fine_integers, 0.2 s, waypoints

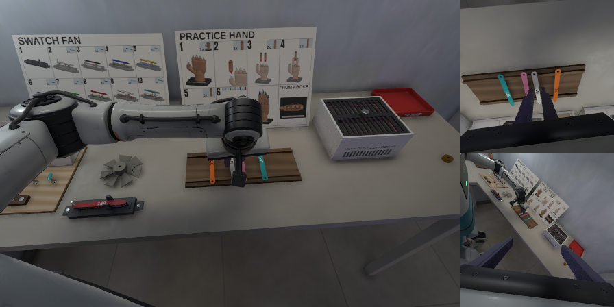R 300 -362 423, 54 56 -64, 83 -47 29, 128. L 516 132 44, 38 18 -91, -42 91 0, 18. Base. Head 17 49. Camera 145 23 518, 63 19 -75, 29 -96 0
30005,-36207,42255,-22289,-15109,-12445,12800,51649,13180,4435,-5822,26533,1284,1840,0,0,0,2994,8488

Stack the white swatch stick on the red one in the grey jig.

29905,-36270,42262,-22287,-15106,-12443,12800,51649,13180,3235,-5815,26529,1257,1840,-22,-5,2,2987,8485
